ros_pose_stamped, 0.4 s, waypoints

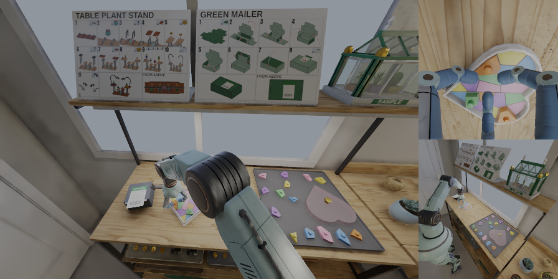R 448 415 46, 1 0 -100, 89 -46 1, 31, tips 0 -24 133, 20 11 132, -21 11 132. Base. Camera 57 216 722, 81 5 -58, 6 -100 0
pose: {position: {x: 0.4478, y: 0.4145, z: 0.0462}, orientation: {x: 0.856, y: 0.517, z: 0.002, w: 0.003}}
gripper: {position: 0.0313}
thumb: {thumb_x: 0.0000, thumb_y: -0.0244, thumb_z: 0.1326}
index: {index_x: 0.0201, index_y: 0.0115, index_z: 0.1324}
middle: {middle_x: -0.0205, middle_y: 0.0112, middle_z: 0.1322}
base: {forward: 0.0000, left: 0.0000, turn_left: 0.000}

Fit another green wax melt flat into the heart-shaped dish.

pose: {position: {x: 0.4157, y: 0.2631, z: 0.0698}, orientation: {x: 0.853, y: 0.521, z: -0.003, w: 0.004}}
gripper: {position: 0.0321}
thumb: {thumb_x: 0.0000, thumb_y: -0.0245, thumb_z: 0.1325}
index: {index_x: 0.0214, index_y: 0.0122, index_z: 0.1324}
middle: {middle_x: -0.0210, middle_y: 0.0117, middle_z: 0.1322}
base: {forward: 0.0000, left: -0.0002, turn_left: 0.000}
